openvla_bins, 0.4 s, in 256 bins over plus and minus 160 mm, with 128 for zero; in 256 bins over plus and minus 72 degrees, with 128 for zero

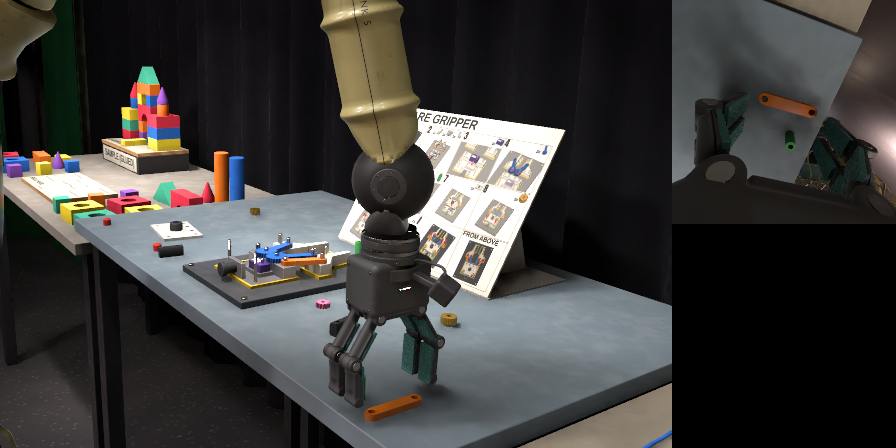R 54 176 843, -3 97 25, -82 12 -56, 92. Base. Camera 408, 2 -97 -25

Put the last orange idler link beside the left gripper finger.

128 138 130 128 128 128 210 128 128 128
